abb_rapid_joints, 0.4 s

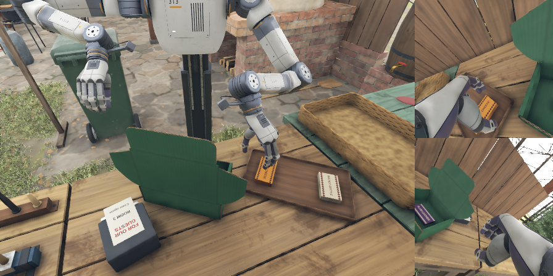R joints 102 77 -119 143 18 -58 85, 466 -238 241, 34 4 -94, 93 11 34, 35, tips 15 22 124, 21 72 126, 4 72 125, -13 72 122, -27 74 109. L joints 31 35 -42 111 10 -99 85, 551 231 109, 10 -8 -99, -74 -67 -2, 73, tips 15 -3 124, 24 -91 125, 7 -91 125, -10 -40 66, -21 -39 60. Torso joints 752. Base. Camera 1032 104 605, -75 -4 -66, -3 100 -2
T_ROB_R: MoveAbsJ [102.1,76.7,-119.4,143.1,18.5,-58.5,84.7], vmax, fine, tool0;
T_ROB_R: g_MoveTo 35.4;
T_ROB_R: Set_thumb [15.1,21.8,124.3];
T_ROB_R: Set_index [21.3,72.5,125.8];
T_ROB_R: Set_middle [3.7,72.1,124.9];
T_ROB_R: Set_ring [-12.7,71.9,121.7];
T_ROB_R: Set_little [-27.2,74.3,109.4];
T_ROB_L: MoveAbsJ [31.2,35.3,-42.3,111.0,9.7,-98.6,84.6], vmax, fine, tool0;
T_ROB_L: g_MoveTo 72.7;
T_ROB_L: Set_thumb [15.2,-3.1,124.3];
T_ROB_L: Set_index [23.9,-90.8,125.3];
T_ROB_L: Set_middle [6.6,-90.9,125.4];
T_ROB_L: Set_ring [-9.8,-40.1,66.0];
T_ROB_L: Set_little [-21.1,-39.4,59.5];
Set_torso [752.4];
Set_base [0.0,0.0,0.0];

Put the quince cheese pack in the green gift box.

T_ROB_R: MoveAbsJ [102.0,76.6,-119.4,143.1,18.4,-58.5,84.7], vmax, fine, tool0;
T_ROB_R: g_MoveTo 35.3;
T_ROB_R: Set_thumb [15.1,21.1,124.4];
T_ROB_R: Set_index [21.3,72.8,125.4];
T_ROB_R: Set_middle [3.7,71.9,125.4];
T_ROB_R: Set_ring [-12.7,72.1,121.8];
T_ROB_R: Set_little [-27.3,74.2,109.5];
T_ROB_L: MoveAbsJ [29.5,32.8,-40.1,105.2,6.0,-107.9,93.1], vmax, fine, tool0;
T_ROB_L: g_MoveTo 75.4;
T_ROB_L: Set_thumb [15.3,-1.4,124.3];
T_ROB_L: Set_index [23.9,-92.3,125.3];
T_ROB_L: Set_middle [6.6,-91.9,125.4];
T_ROB_L: Set_ring [-9.9,-40.0,65.9];
T_ROB_L: Set_little [-20.8,-39.4,59.6];
Set_base [0.0,-0.1,0.0];
